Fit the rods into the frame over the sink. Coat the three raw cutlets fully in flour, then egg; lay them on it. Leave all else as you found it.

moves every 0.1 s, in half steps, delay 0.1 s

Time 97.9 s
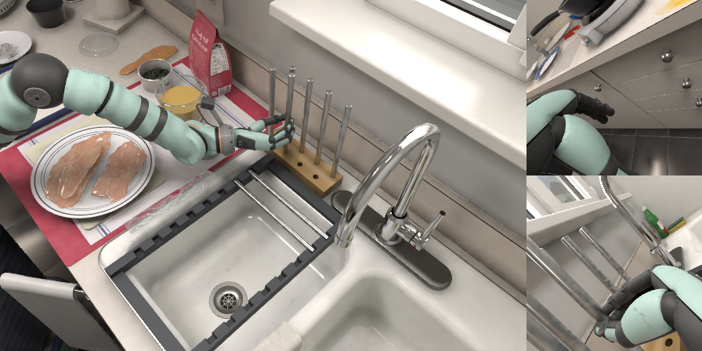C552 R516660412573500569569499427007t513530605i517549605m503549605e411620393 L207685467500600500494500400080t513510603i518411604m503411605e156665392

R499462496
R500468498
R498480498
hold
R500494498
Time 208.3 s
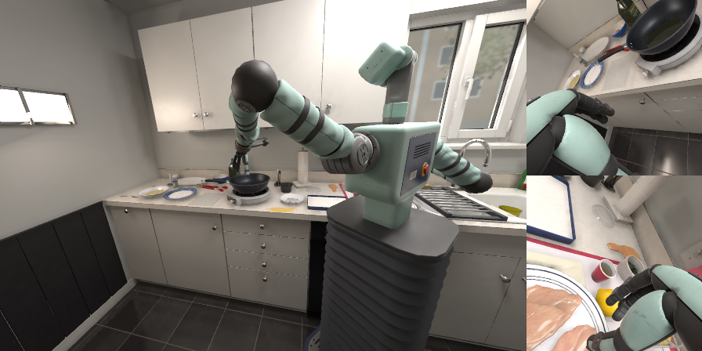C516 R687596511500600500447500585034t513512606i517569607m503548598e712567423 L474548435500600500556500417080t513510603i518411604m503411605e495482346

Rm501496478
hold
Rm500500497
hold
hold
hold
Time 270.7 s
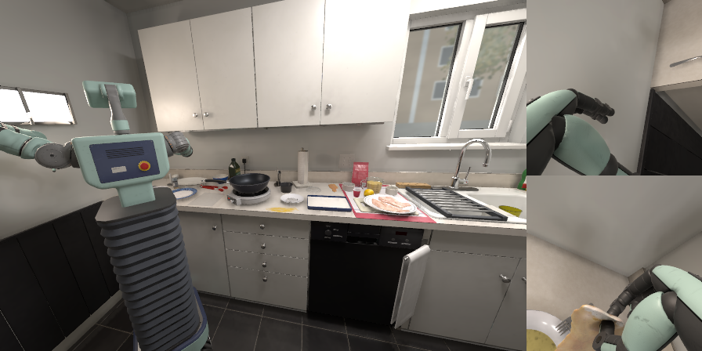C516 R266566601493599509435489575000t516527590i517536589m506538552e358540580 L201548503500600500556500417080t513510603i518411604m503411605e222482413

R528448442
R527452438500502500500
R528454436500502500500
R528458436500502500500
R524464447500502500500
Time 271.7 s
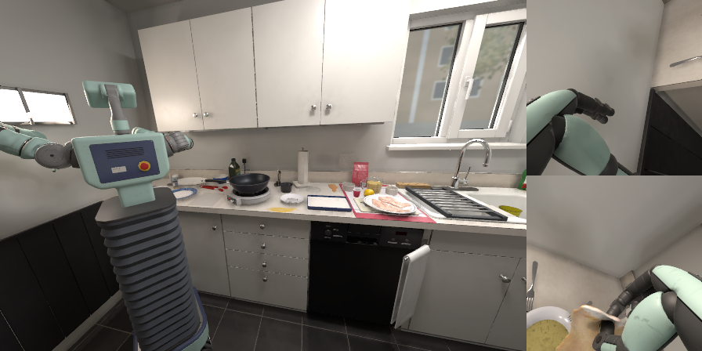C516 R276546576491599511438486578000t516527590i517536589m506538552e360528583 L201548503500600500556500417080t513510603i518411604m503411605e222482413

hold
hold
hold
hold
hold
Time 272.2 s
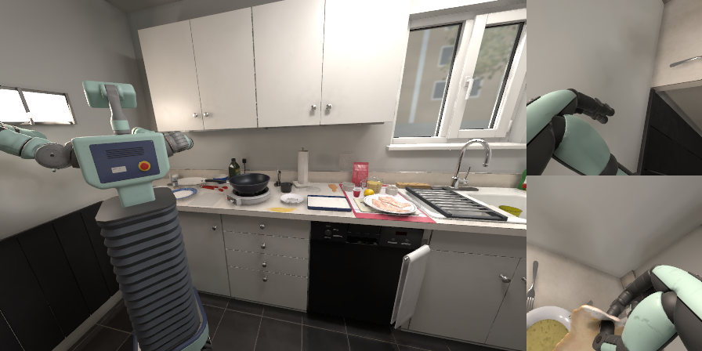C516 R276546576492599511438486578000t516527590i517536589m506538552e359527583 L201548503500600500556500417080t513510603i518411604m503411605e222482413

B498498500
B494495500
B491492500
B488489500
B485486500
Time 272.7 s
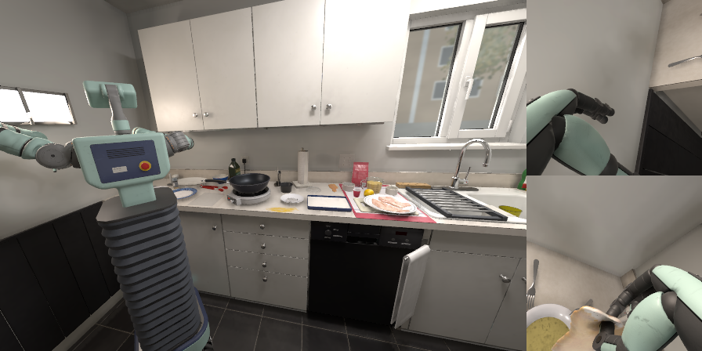C516 R278547576492599511438487578000t516527590i517536589m506538552e363527582 L203549502500600500556500417080t513510603i518411604m503411605e225482412

B482483500
B479481500
B475478501
B472476501
B470473500
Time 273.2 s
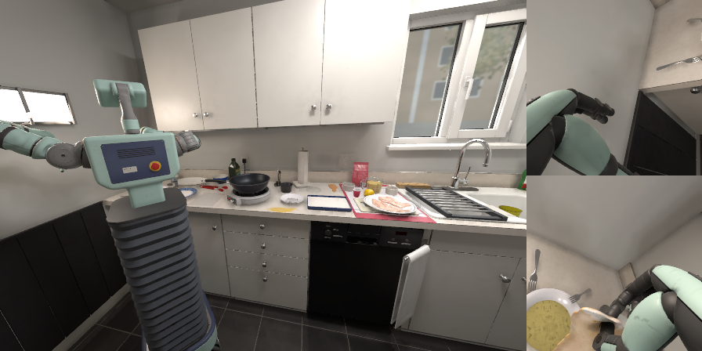C516 R292546572492599511438486578000t516527590i517536589m506538552e377527579 L218548499500600500556500417080t513510603i518411604m503411605e239482408

B468471500
B465468500
B463466500
B461464501
B458462501
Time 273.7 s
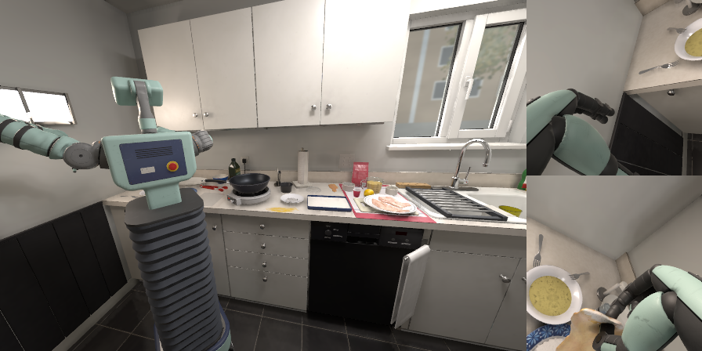C516 R317546566492599511438486577000t516527590i517536589m506538552e401527573 L242548492500600500556500417080t513510603i518411604m503411605e264482402

B456461501
B454459500
B452457500
B451456501
B450455501
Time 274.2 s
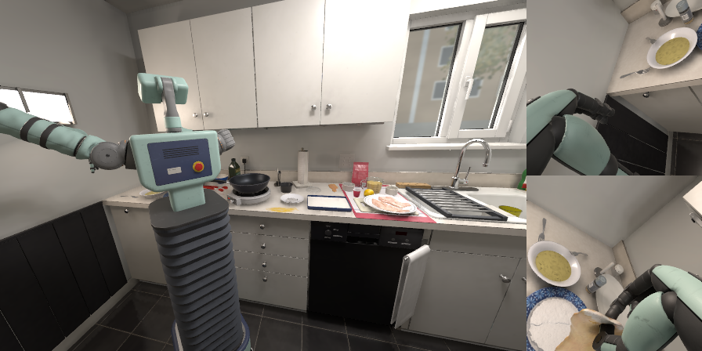C516 R349546557492599511438486577000t516527590i517536589m506538552e433527565 L275548484500600500556500417080t513510603i518411604m503411605e296482394

B449453500
B447452500
B446452501
B446452501
B446451501
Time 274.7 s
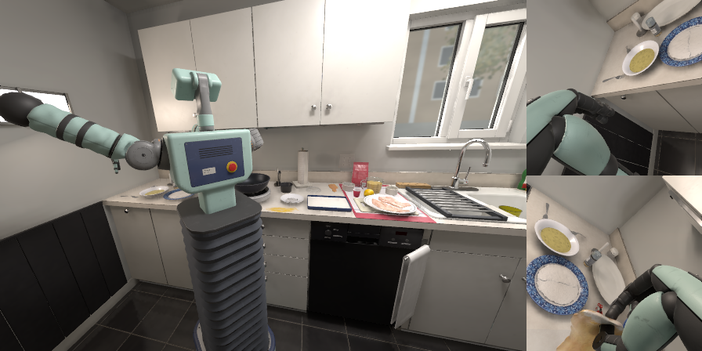C516 R387546548491599511438486577000t516527590i517536589m506538552e471527555 L313548474500600500556500417080t513510603i518411604m503411605e335482384

B446450500
B446451500
B445451501
B446451501
B446451501
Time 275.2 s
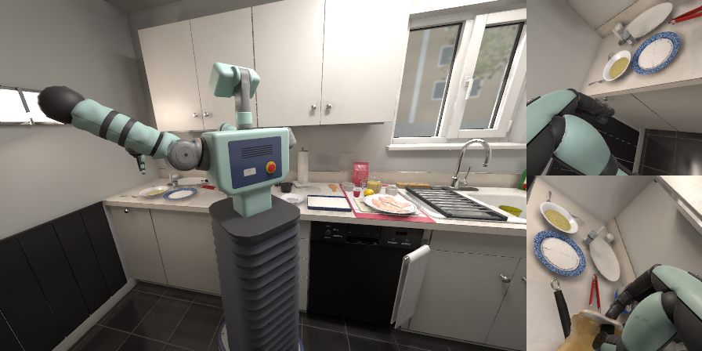C516 R427546538491599511438486577000t516527590i517536589m506538552e510527546 L353548464500600500557500418080t513510603i518411604m503411605e375482374

B447452500
B448453500
B449454501
B450455501
B452457500
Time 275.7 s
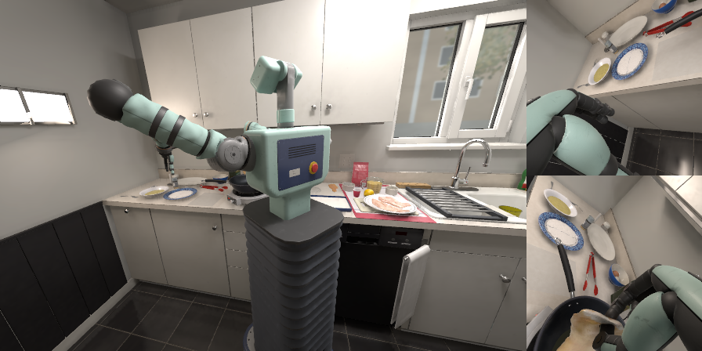C516 R465546529491599511438486577000t516527590i517536589m506538552e549527537 L392548454500600500557500418080t513510603i518411604m503411605e414482365

B454458500
B455460501
B457461501
B459463500
B461465500
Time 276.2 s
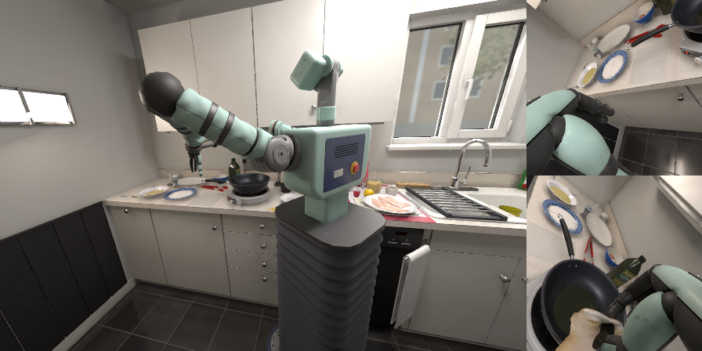C516 R499546521491599511437486577000t516527590i517536589m506538552e582528529 L425548446500600500557500418080t513510603i518411604m503411605e447482357

B464467501
R501496498 B466469501
B469472500
B472475500
B474477500
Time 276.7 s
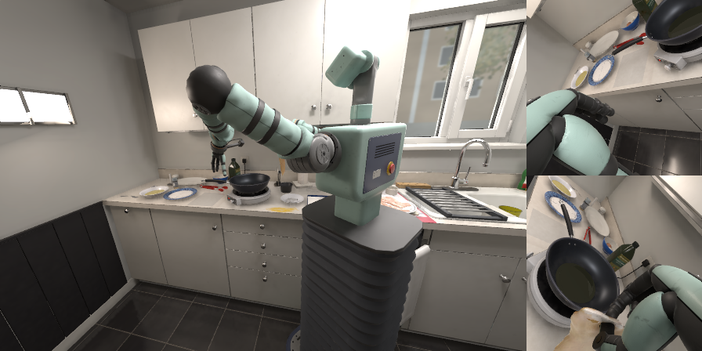C516 R525546514491599511437486577000t516527590i517536589m506538552e608527523 L452548440500600500557500418080t513510603i518411604m503411605e474482350

B477479500
B480482500
B483485501
B486488501
B490491500
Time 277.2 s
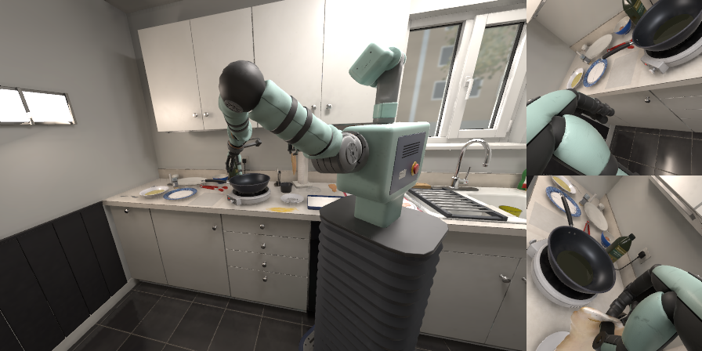C516 R541546510491599511437486577000t516527590i517536589m506538552e624527519 L468548436500600500557500418080t513510603i518411604m503411605e490482347

B493493500
B496496500
hold
hold
hold
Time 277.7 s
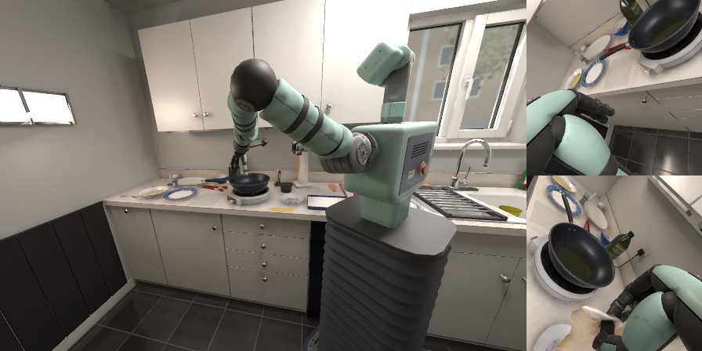C516 R545546509491599511437486577000t516527590i517536589m506538552e629527518 L472548435500600500557500418080t513510603i518411604m503411605e494482345

hold
hold
hold
hold
hold
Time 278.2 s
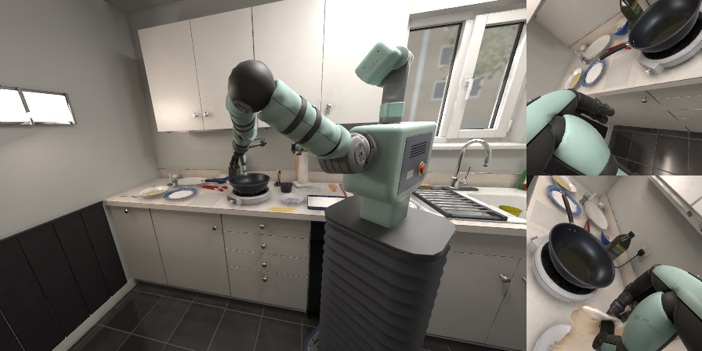C516 R545546509491599511437486577000t516527590i517536589m506538552e629527518 L471548435500600500557500418080t513510603i518411604m503411605e494482345

hold
hold
hold
hold
hold
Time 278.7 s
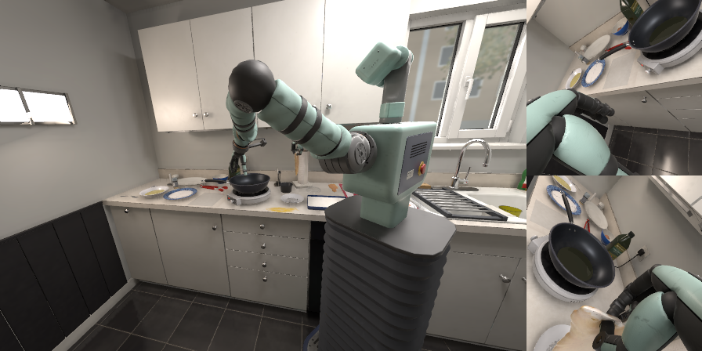C516 R545546509491599511437486577000t516527590i517536589m506538552e629527518 L471548435500600500557500418080t513510603i518411604m503411605e494482345

hold
hold
hold
hold
hold
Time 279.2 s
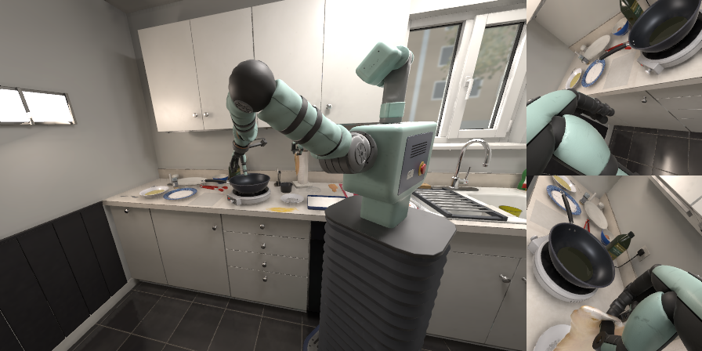C516 R545546509491599511437486577000t516527590i517536589m506538552e629527518 L472548435500600500557500418080t513510603i518411604m503411605e494482345

hold
hold
hold
R534504518496498500500
R565512537491494501500
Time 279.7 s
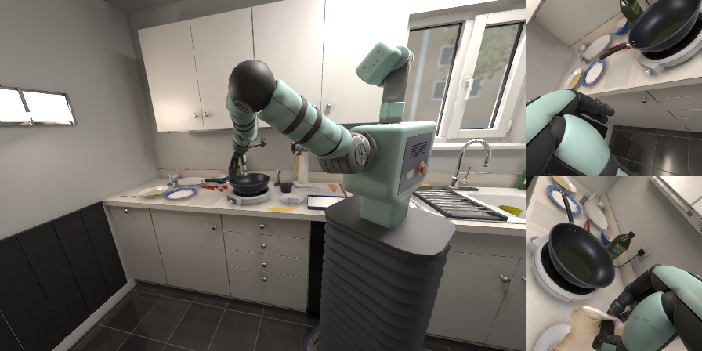C516 R545546509491599511437486577000t516527590i517536589m506538552e629527518 L471548435500600500557500418080t513510603i518411604m503411605e494482345

R589518551488492504500
R603522559488492504500
R605522560486492503500e626532486
R603522559487492501500e617526476
R603522555488492502500e612514468
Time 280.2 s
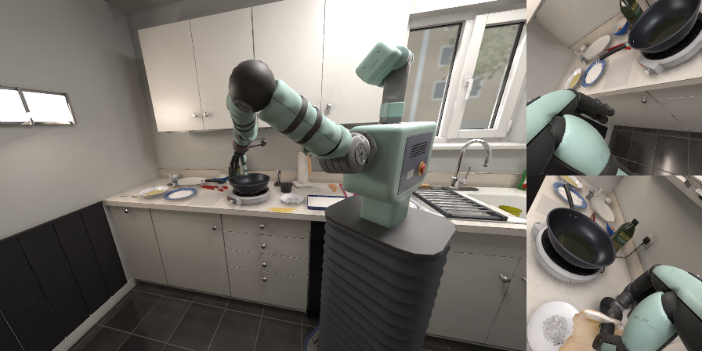C516 R568552523488599499432493573000t516527590i517536589m506538552e659535518 L472548435500600500557500418080t513510603i518411604m503411605e494482345

R603522548490494503500e613506460
R608522542493496501500e606498452
R613522535496498500500e600494445
R619522527500500500500
R625522516502502501500
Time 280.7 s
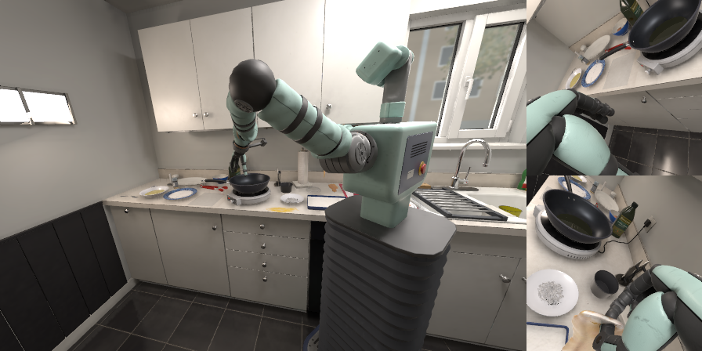C516 R598559536486598490429497570000t516527590i517536589m506538552e690536505 L472548435500600500557500418080t513510603i518411604m503411605e494482345

R627522506504504500500e594488413
R626522499509504499500e579512407
R626522497509506499500e567540400
R627520495509508499500
R630520494509508499500
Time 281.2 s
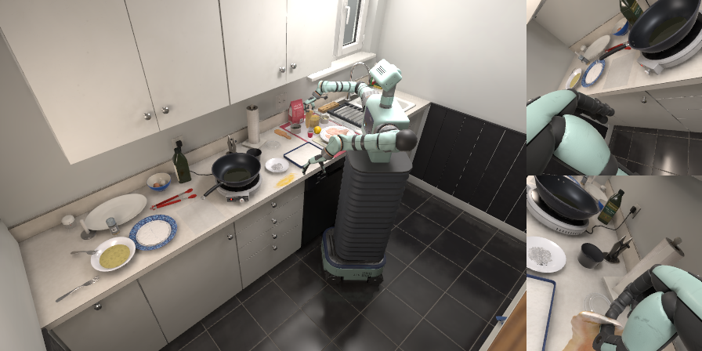C539 R572767757494599485401492488000t516527590i517536589m506538552e667740787 L558750567500600500600500496080t513510603i518411604m503411605e642684530

R582522598506510507500
R586524595508516506500
R587524592508520506500
R585524585508522506500e570542446
R582522575507526504500e560538446
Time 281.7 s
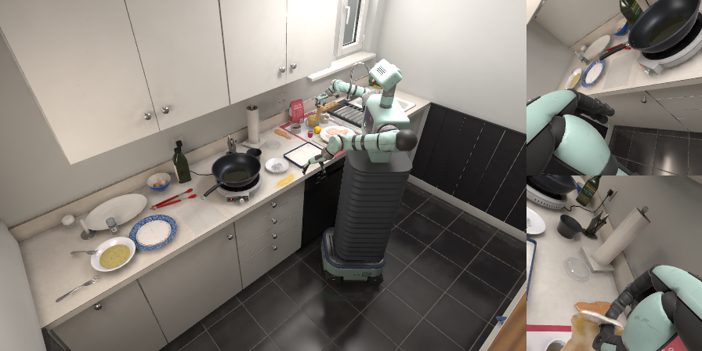C539 R595773784484598492401484499000t516527590i517536589m506538552e694752775 L558750567500600500600500496080t513510603i518411604m503411605e642684530

R581522569505530505500
R580524565505532505500
R581522561508534506500
R583522561508538506500
R583524561508540506500e527536441
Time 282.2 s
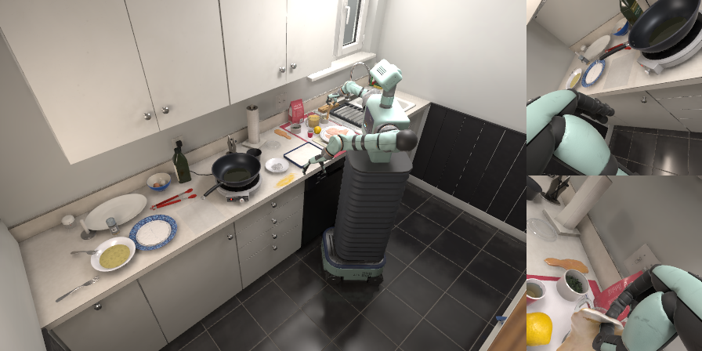C539 R618779804477597504406477525000t516527590i517536589m506538552e708761760 L558750567500600500600500496080t513510603i518411604m503411605e642684530

R582524559508540506500e517538441
R582524557508542506500e512534445
R582524557508542506500e505532451
R580524557508542506500e497534459
R575524556506540507500e491532467
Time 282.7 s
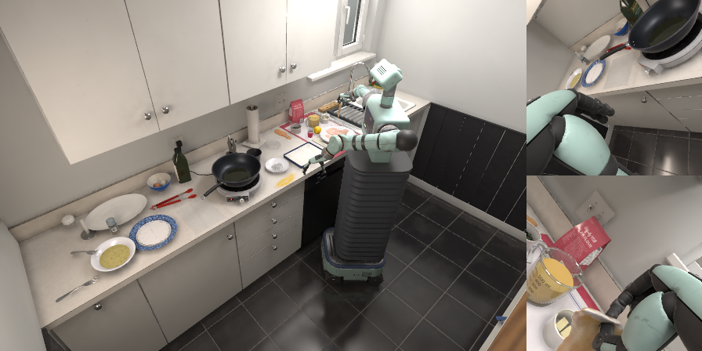C539 R641784822475594521424467556000t516527590i517536589m506538552e714769745 L558750567500600500600500496080t513510603i518411604m503411605e642684530

R561520543505532505500e489526476
R543514530505524503500e490520484
R521510517502514501500e491514490
R506504507500506500500
hold
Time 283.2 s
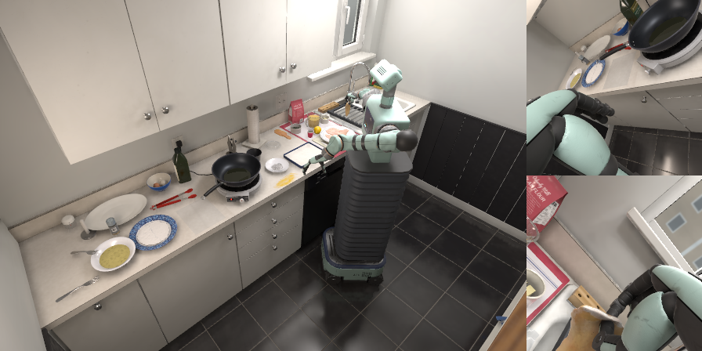C539 R657788833478592532442461571000t516527590i517536589m506538552e712775740 L558750567500600500600500496080t513510603i518411604m503411605e642684530

hold
hold
hold
hold
hold
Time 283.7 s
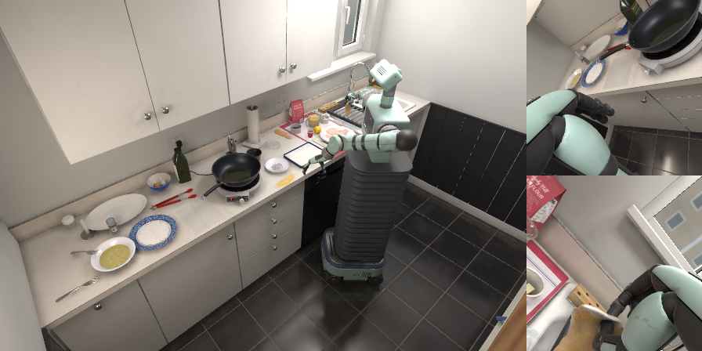C539 R657789833478592532442461572000t516527590i517536589m506538552e712775740 L558750567500600500600500496080t513510603i518411604m503411605e642684530

R498498499
R496498499
hold
R498498499
hold
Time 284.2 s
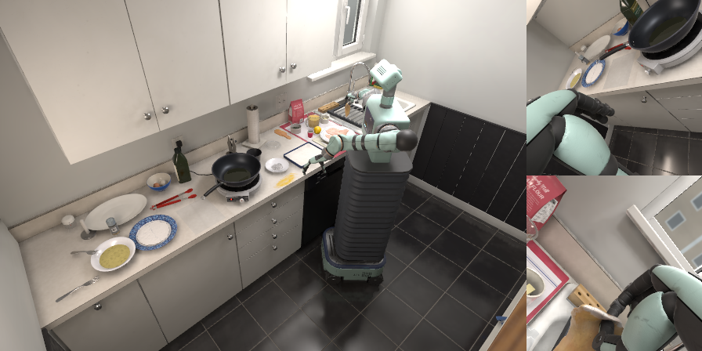C539 R656789833478592532442461572000t516527590i517536589m506538552e711775740 L558750567500600500600500496080t513510603i518411604m503411605e642684530

hold
hold
hold
hold
R520500520496508501500
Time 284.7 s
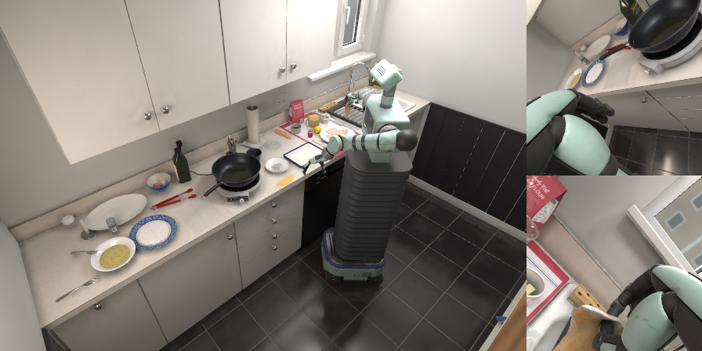C539 R656789833478592532442461572000t516527590i517536589m506538552e711775740 L558750567500600500600500496080t513510603i518411604m503411605e642684530

R541506538494518500500
R552508546491520498500
R554512546492520500500
R540524533494512500500
R526538512495500497500
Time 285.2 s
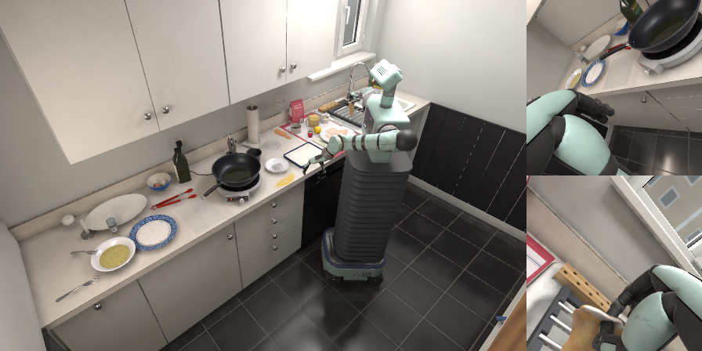C539 R667792842482594529453466581000t516527590i517536589m506538552e711772744 L558750567500600500600500496080t513510603i518411604m503411605e642684530

R526538489495488497500e506502490
R534536472496480499500
R542540464495474497500
R546544463497468497500
R541552468497466497500
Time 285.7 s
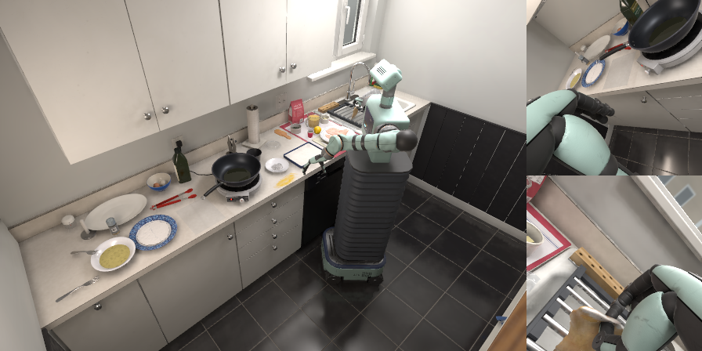C539 R677803838481596522442471576000t516527590i517536589m506538552e714772742 L558750567500600500600500496080t513510603i518411604m503411605e642684530

R534560474497468495500
R528560480496474493500
R522552482495480491500
R520538480495486489500
R519526478495492489500
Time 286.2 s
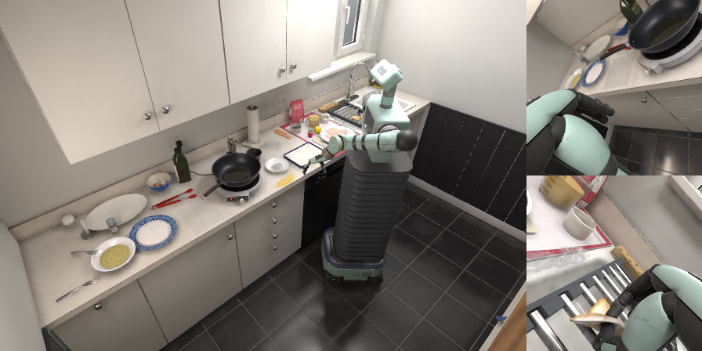C539 R687819831481597514423476559000t516527590i517536589m506538552e713773742 L558750567500600500600500496080t513510603i518411604m503411605e642684530

R517518477493498489500
R515512479494500491500
R511506487497500495500
hold
R498498499499500498500
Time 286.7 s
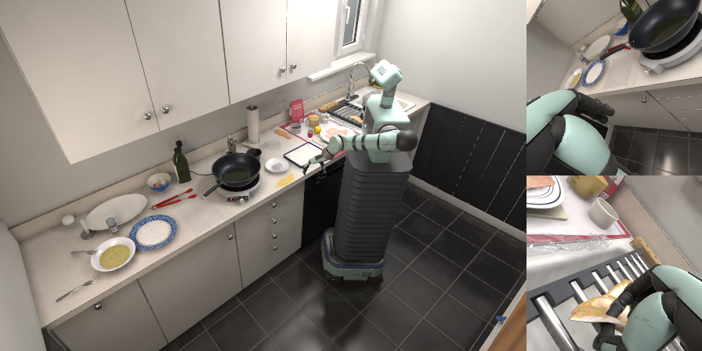C539 R691825826488599508419485557000t516527590i517536589m506538552e714772740 L558750567500600500600500496080t513510603i518411604m503411605e642684530

hold
hold
hold
R501498498t500509496i502493494
R505498495t499504498i500501499m500500502
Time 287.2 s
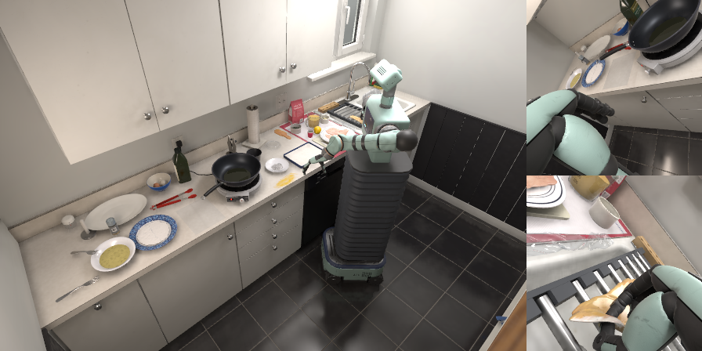C539 R691825825489599508419486557000t515527590i517536589m506538552e714772740 L558750567500600500600500496080t513510603i518411604m503411605e642684530

R507498494t498493500i497518503m500498504
R507496496t497486501i496526503m499499509
R505496497t497484501i496529502
R505496495t499489500
R512490491i499509499m500500503
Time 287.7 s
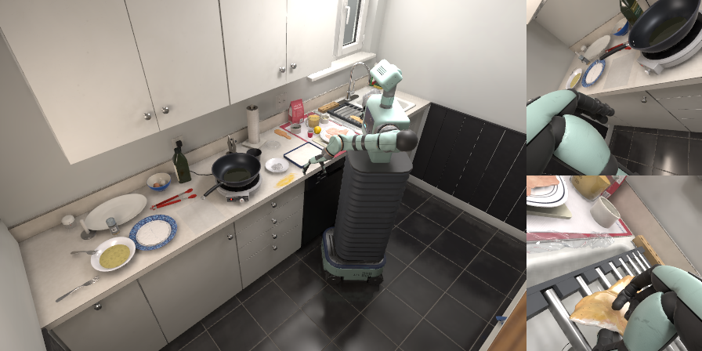C539 R693825824489599508419486557019t513516591i514559592m505536560e715772739 L558750567500600500600500496080t513510603i518411604m503411605e642684530

R517480487
R513468488
R504456491500498500500
R471442491498488492500e518476499
R433434491494478485500e517468516
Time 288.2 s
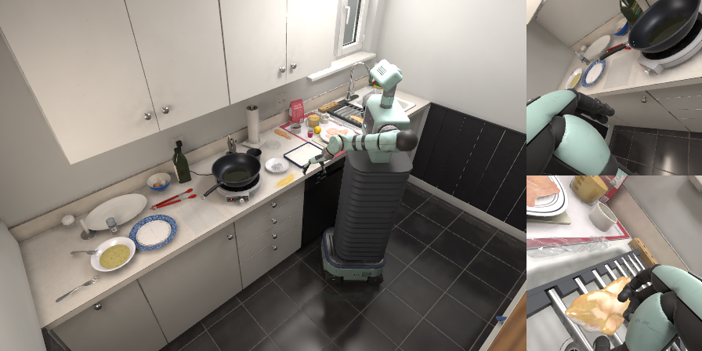C539 R697819821489599508419486557029t513511591i513568591m505536563e719769736 L558750567500600500600500496080t513510603i518411604m503411605e642684530

R402446489491470482500
R380462487490464478500
R374468484489460476500
R373472476490460478500
R378478463492462486500e467480561
